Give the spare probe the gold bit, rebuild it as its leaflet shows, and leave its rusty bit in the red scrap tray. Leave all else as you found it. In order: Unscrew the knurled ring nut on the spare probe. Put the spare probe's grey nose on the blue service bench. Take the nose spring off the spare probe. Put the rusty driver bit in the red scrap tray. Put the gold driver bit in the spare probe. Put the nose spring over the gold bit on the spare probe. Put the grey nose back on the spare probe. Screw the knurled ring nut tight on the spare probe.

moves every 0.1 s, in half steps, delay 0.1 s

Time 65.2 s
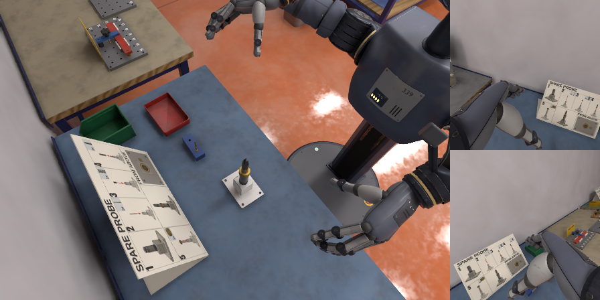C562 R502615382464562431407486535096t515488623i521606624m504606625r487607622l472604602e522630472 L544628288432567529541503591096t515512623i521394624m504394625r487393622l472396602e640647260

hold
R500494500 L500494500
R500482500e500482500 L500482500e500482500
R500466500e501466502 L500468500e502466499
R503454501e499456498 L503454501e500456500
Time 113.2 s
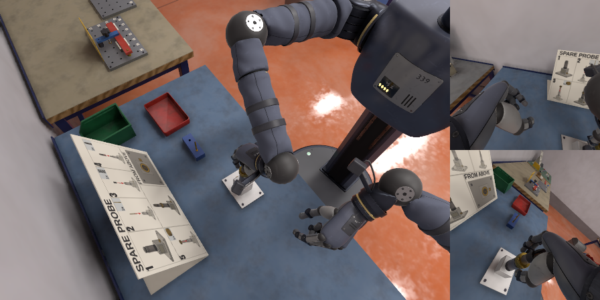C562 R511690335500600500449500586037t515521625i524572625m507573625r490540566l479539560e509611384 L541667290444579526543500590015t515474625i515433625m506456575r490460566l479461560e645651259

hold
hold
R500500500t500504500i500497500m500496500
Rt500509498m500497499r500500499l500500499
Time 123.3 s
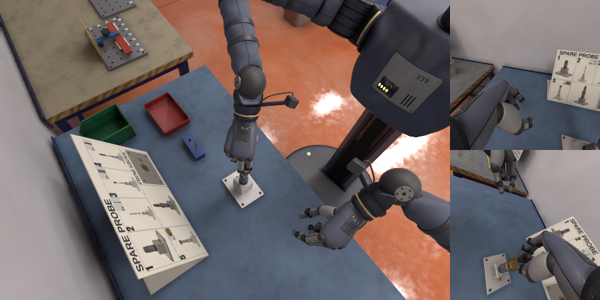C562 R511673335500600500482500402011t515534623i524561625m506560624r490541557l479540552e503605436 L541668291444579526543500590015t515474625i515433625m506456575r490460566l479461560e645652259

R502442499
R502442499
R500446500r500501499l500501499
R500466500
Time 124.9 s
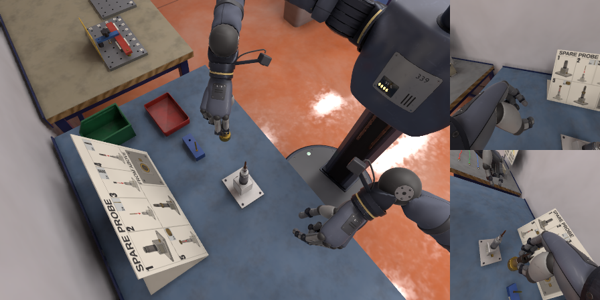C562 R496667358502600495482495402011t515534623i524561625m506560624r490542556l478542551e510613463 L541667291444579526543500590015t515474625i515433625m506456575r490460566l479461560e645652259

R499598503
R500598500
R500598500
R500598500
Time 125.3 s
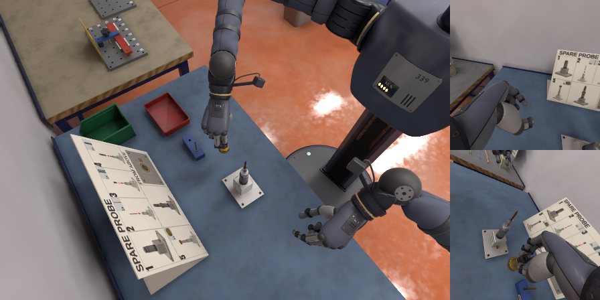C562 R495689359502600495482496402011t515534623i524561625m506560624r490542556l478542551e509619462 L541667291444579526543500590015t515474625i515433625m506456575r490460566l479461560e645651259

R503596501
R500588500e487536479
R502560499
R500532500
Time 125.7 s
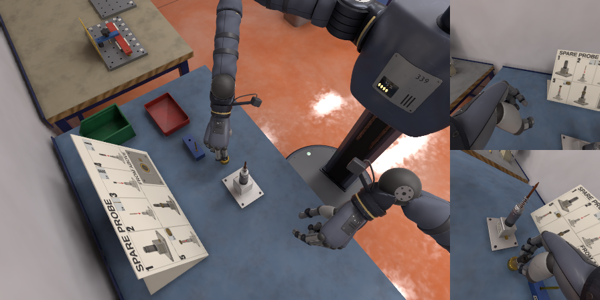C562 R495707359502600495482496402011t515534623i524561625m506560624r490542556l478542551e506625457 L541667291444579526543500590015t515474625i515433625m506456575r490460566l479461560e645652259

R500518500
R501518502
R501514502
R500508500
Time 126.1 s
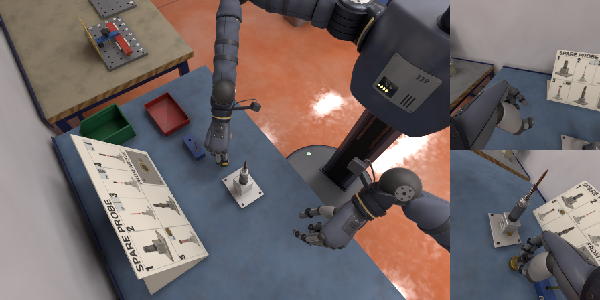C562 R495714359502600495482495402011t515534623i524561625m506560624r490542556l478542551e506628455 L541667291444579526543500590015t515474625i515433625m506456575r490460566l479461560e645652259

R500504500
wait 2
Rt501511497i499493498m500495498r500501500
Rt500504499i499498499m500498499r500501500
Rt500499500i500501500m500501500r500499500
Rt500498500i500502500m500502500r500499500
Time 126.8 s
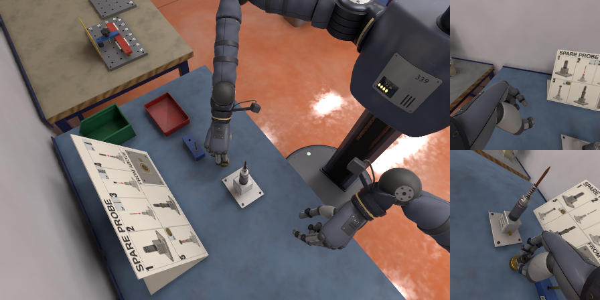C562 R495714359501600495482495402012t515534624i524561625m506561624r490543556l478542551e505629455 L541667291444579526543500590015t515474625i515433625m506456575r490460566l479461560e645652259

Rt500497500i500503500m500503500
Rt500496500i500504500m500504500
Rt500492500i500507500m500508500r500500503l500498503
Rr500499503l500499503
Rt500495500r500499507l500499504
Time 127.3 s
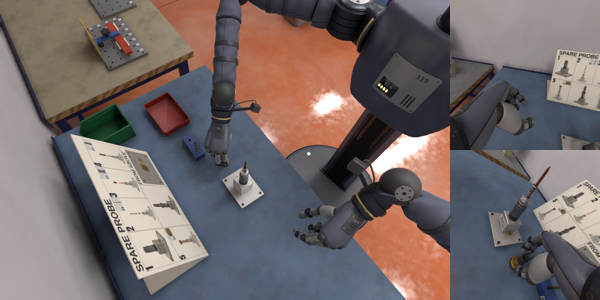C562 R495714359501600495482495402023t515528624i524567625m506566624r490542557l478542551e505629455 L541667291444579526543500590015t515474625i515433625m506456575r490460566l479461560e645652259

Rt500497501m500502501
R500496500l501498504
R502478499i499501500r500500502
R502452499r500500502l501499503
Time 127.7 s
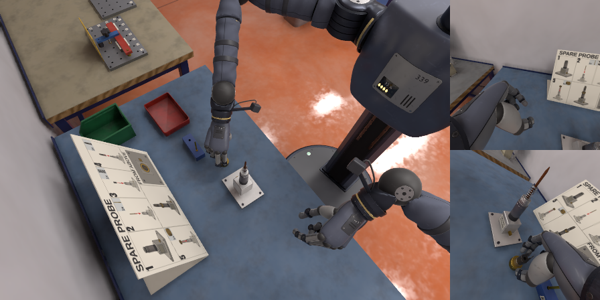C562 R495714359502600495482495402034t515522625i524571625m507571625r490541563l478539557e505628455 L541667291444579526543500590015t515474625i515433625m506456575r490460566l479461560e645652259

R500428500r500500502
R499416503l500500502
R497428508496508495500
R491448510493520488500
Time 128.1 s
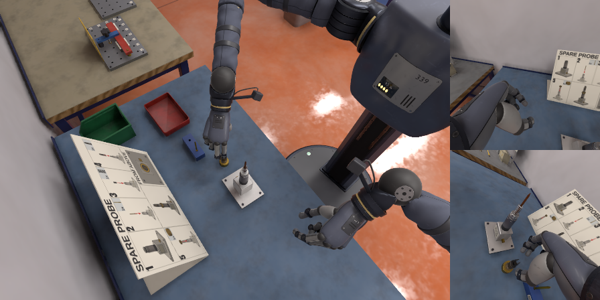C562 R495698360501600494482495402034t515522625i523571625m507571625r490541566l479539559e508625460 L541667291444579526543500590015t515474625i515433625m506456575r490460566l479461560e645652259

R490464513491526482500
R490470513488528481500 L497500503
R489476515487530479500 L485504526499500498500
R489476515488532481500 L473510550
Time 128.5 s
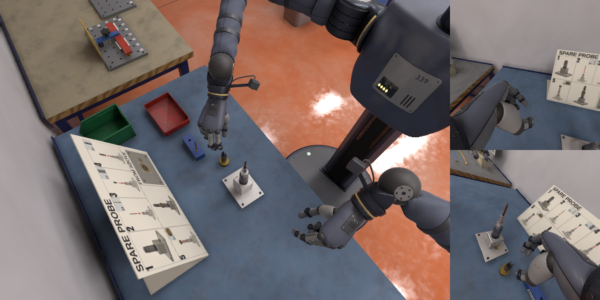C562 R493691362512598485462491408034t515522625i523571625m507571625r490541566l478539560e512625466 L541668291444579526543500591015t515474625i515433625m506456575r490460566l479461560e644652259

R488476518488530481500 L466512564499500498500
R488476518488530481500 L464512565499500498500
R489476515488530481500 L464512565
R491476515488530481500 L466512564499500498500
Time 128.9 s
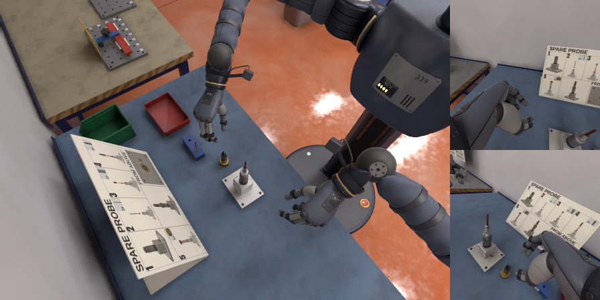C562 R491685365521594472440490420034t515522625i523571625m507571625r490541566l478539560e516626473 L533670305446580526543500590015t515474625i515433625m506456575r490460566l479461560e631655263

R490476517488530481500 L467512561498500496500
R490476517488530481500 L467510563
R490476517486530482500 L466512564499500498500e438484532
R492476516488530481500 L466512564499500498500e436462528
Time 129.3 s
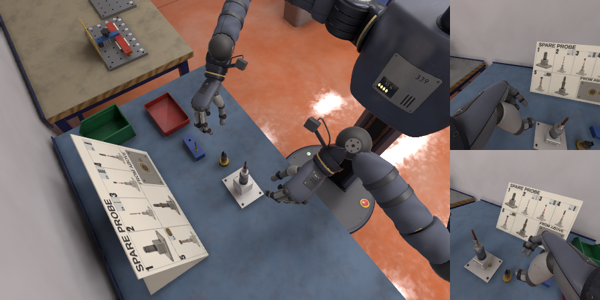C562 R489680368526588460425493435034t515522625i523571625m507571625r490541566l478539560e521627478 L527673317447581525543500590015t515474625i515433625m506456575r490460566l479461560e616656270

R492476516488530481500 L467512561499500498500e436450528
R491478515488528481500 L470512558499500498500e441454531
R495486509493518488500 L480506536e463470521
R499494503
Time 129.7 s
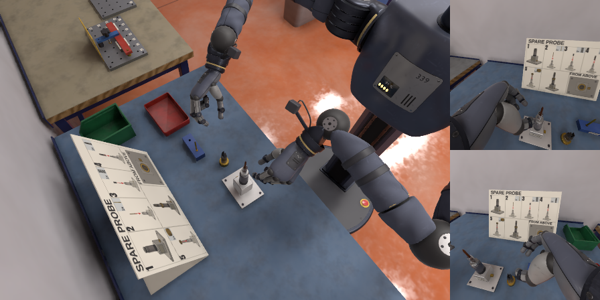C562 R487675371527579445411500455034t515522625i523571625m507571625r490541566l478539560e525628483 L519676331448582524543500590015t515474625i515433625m506456575r490460566l479461560e602647277

hold
hold
hold
hold
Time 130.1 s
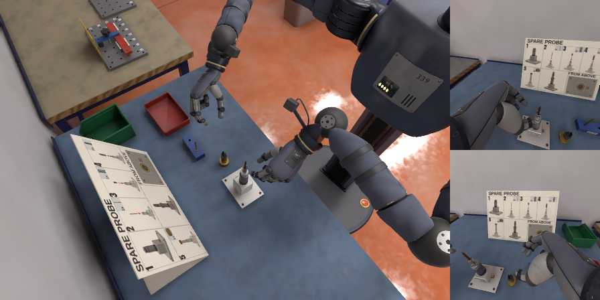C562 R487674371527579445410500456034t515522625i523571625m507571625r490541566l478539560e526628483 L519676331448582525543500590015t515474625i515433625m506456575r490460566l479461560e601646278

Rt500499500i500502501m500499500
Rt500492501i499510502m499491494
Rt500480501i496522501m499476477
Rt500471499i494527499m499476462
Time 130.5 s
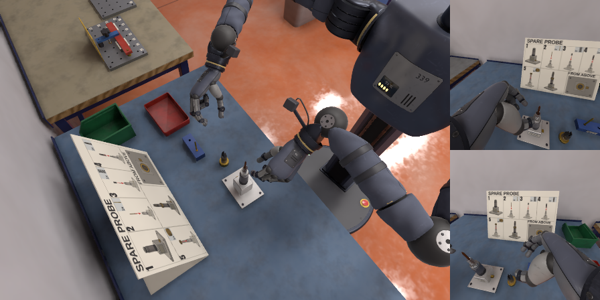C562 R487674371527579445410500456039t515518625i523578627m506565622r490541566l478539560e526628483 L519676332448582525543500590015t515474625i515433625m506456575r490460566l479461560e601646277

Rt500474497i494523496m501485462
Ri495513497m501495476
Rm501497490
Rm500499494
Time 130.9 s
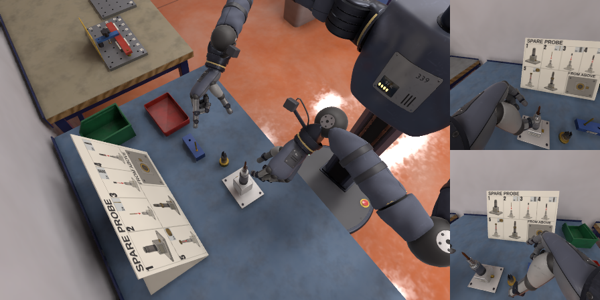C562 R487674371527579445410500456068t515490624i516603625m506544581r490541566l478539560e526628483 L519676332448582525543500590015t515474625i515433625m506456575r490460566l479461560e601646277

hold
Rm500501497
hold
R501500497t500513502i500487502 L495508504
R504500494t500507502i500491503 L484526509e487492510
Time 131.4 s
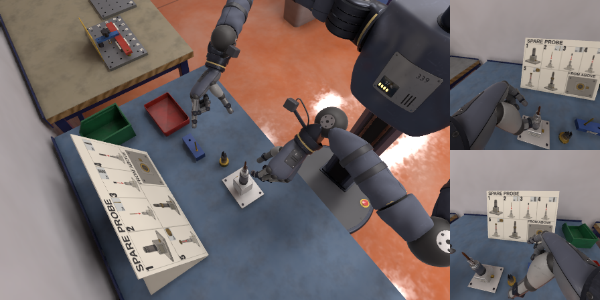C562 R487674371527579445410500456071t515488623i515606624m506544575r490541566l478539560e526628483 L519676331448582525543500590015t515474625i515433625m506456575r490460566l479461560e601646277

R507500491t500512503i500488503m500500498r500500499l501500499 L475540512e483488511
R507500491t500504500i500496500m500499500r500499500l501500500 L473540513
R507500491t500507499i500493499 L477534512
R507500491t501500500i500501500 L484526509
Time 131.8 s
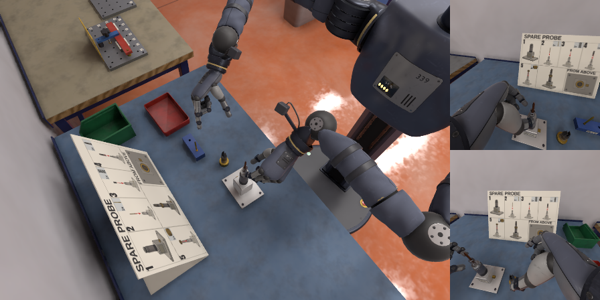C562 R488674369527579445410500456053t515500626i515592627m506544573r490541565l479539559e525628482 L514683334448582525543500590015t515474625i515433625m506456575r490460566l479461560e598645280

R507498491t500498499i500503499 L491518504
Rt500501500i500500499m500501500
Rt500510500i501491500m500501498r500501499l500500499
Rt500501500i500500499m500501500r500501500l499500500
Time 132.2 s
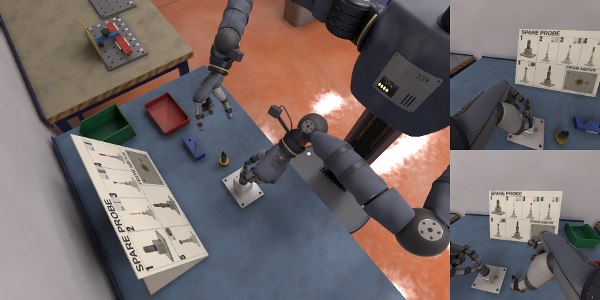C562 R489674368527579445410500456052t515501625i515592626m506543574r490540566l479539560e524627481 L512687335448582525543500590015t515474625i515433625m506456575r490460566l479461560e596647282

Rt500501500i500498500l500501500
Rt500498499i500502499m500500501r500500501l500500501 Lt501496499i500501500
R500500500t500504500i500494501m500500499r500499500l501500499 Lt501492498i501505499m500500498r500500499l500500499
Rt500500499i500501500m500499500l500499500 Lt501497499i499500500m500500499r499500500l501500500
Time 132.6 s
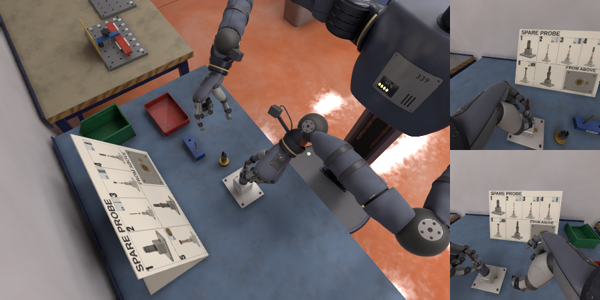C562 R489674368527579445410500456047t515505625i515589625m506544574r490541566l479539560e524627481 L512687335448582525543500590014t515474625i515433625m506456575r490460566l479461560e596647282

Rt500499500i500501500 Lt500496499i500503499m500500499r500500499l500500499
Rm500500501 Lt499499501i499502501m500500501r500500501l500500501
Rl500501500
Lt500499501i500502501
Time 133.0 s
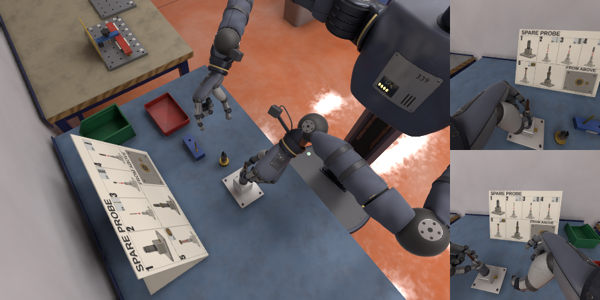C562 R489674368527579445410500456046t515505624i515589625m506543574r490540566l478538560e524627481 L512687335448582525543500590007t515468623i515437625m506456574r490460566l479461559e596647282

Lt500496500i501506500
Lt500495500i501506500
Li501506500
Lt500497499i500505498r500500499l500500499
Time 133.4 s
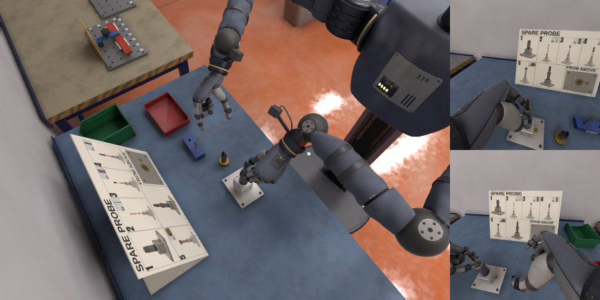C562 R489674368527579445410500456047t515504624i515589625m506544575r490540566l478539559e524627481 L512687335448582525543500590003t515466625i516440626m506456574r490460567l478461560e596647282

Lt501492497i501509496m500500497r500500497l501499498
Rt500507500i500493500 L500496500t502488495i502511495l501500497
R503500497t500511500i500488500 L500488500m500500497r500500497l501499497
R504500494t500511500 L500478500m500500497r500500497
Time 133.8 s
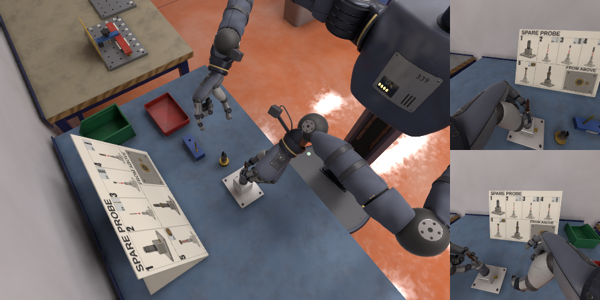C562 R489674368527579445410500456045t515506625i515587625m506544575r490540566l478539559e524627481 L512686335448582525543500590002t515466624i516442625m506456572r490460564l479461558e596647282

R506500493t500502500i500497500m500500499 L500470500t501489497m500500497r500500497l501500498
R504500494t500499500i500498500 L500462500m500500497r500500497l500500498
R504500494 L500450500
R504500494t500504499i500494499 L501444502i501511497m500500497r500500497l500500498
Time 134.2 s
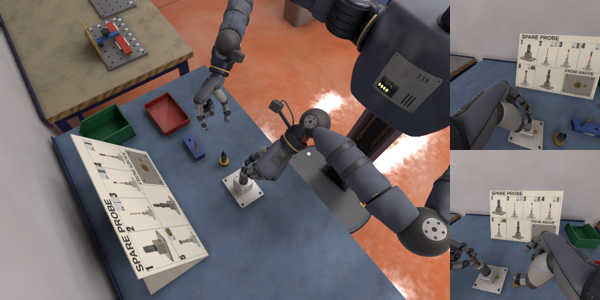C562 R490674367527579445410500456033t515513625i515578625m506544574r490540566l478539559e523627481 L512680335448582525543500590002t515466624i516442625m506456569r490460561l479460555e596644282

R504498494t500502500i500499500m500500501 L501440502
R505498496t500503500i500498500 L500452500m500500497r500499497l500499498
Ri500502500 L500474500
Lm500500497l500499498
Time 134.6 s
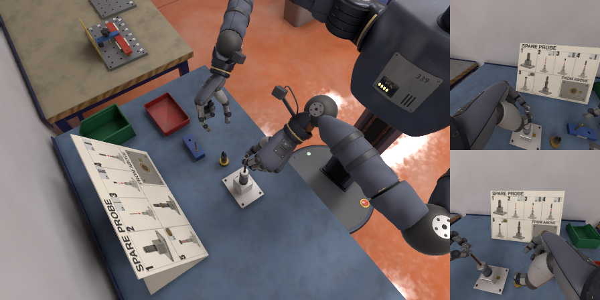C562 R491674365527579445410500456029t515515624i515575625m506544574r490540566l478539559e522627480 L512669335448582525543500590002t515465624i516442626m506456566r490460558l479460553e595637281

Lm500499498r499499499l500499499
hold
R501500497t500508500i500493500 L510500483
R504500494t500512500i500489500 L532500450r500498499
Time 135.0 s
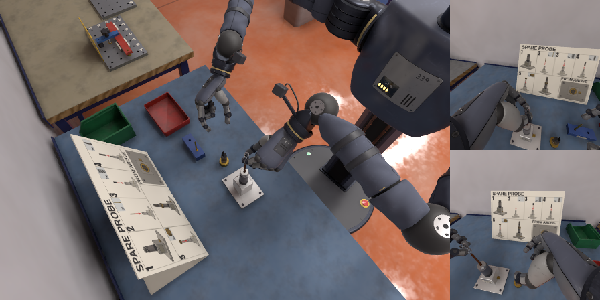C562 R491674365527579445410500456028t516517624i515576625m506544575r490540566l478539559e522627480 L512668335448582525543500590002t515465624i516442626m507455563r490459556l478459551e594637282

R507500491t500512500i500489500 L550500426501502502500
R510500487t500505500i500495500 L558498414502502504500
R512498482t500504499i500496499m500500499l501500499 L558498414502500504500e588506440
R518496475t499501500i499499500l501500500 L555500419e594508444
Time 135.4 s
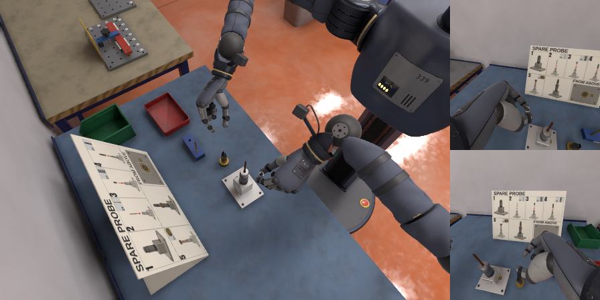C562 R492674363527579445410500456011t516528624i515565625m506544575r490540566l478539559e521627479 L522667319447581525543500590002t515465624i516442626m507455563r490457556l478458551e607637270

R522494469t499503500i500497500 L554500420501500502500
R526494463 L553500418
R531494459i500499500 L555500417501500502500
R531492459t501506499i501494499m500500499r500501499l500500499e475486465 L555500417
